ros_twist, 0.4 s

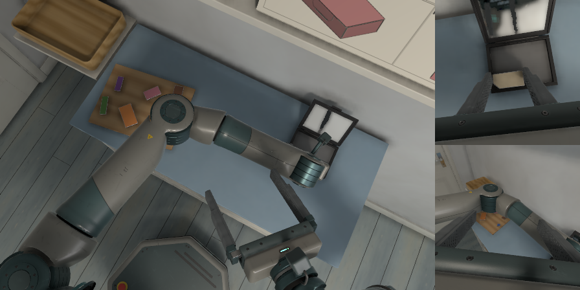R 467 39 411, 39 81 -45, 85 -50 -17, 128. L 726 -24 43, 42 9 -90, 20 -98 0, 64. Base. Camera 368 23 1045, 20 17 -97, 64 -77 0

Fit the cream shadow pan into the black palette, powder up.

right_twist: {linear: {x: 0.000, y: 0.000, z: 0.000}, angular: {x: 0.00, y: 0.00, z: 0.00}}
right_gripper: {position: 0.128}
left_twist: {linear: {x: 0.003, y: 0.000, z: -0.012}, angular: {x: 0.00, y: 0.00, z: 0.02}}
left_gripper: {position: 0.056}
cmd_vel: {linear: {x: 0.000, y: 0.000}, angular: {z: 0.000}}
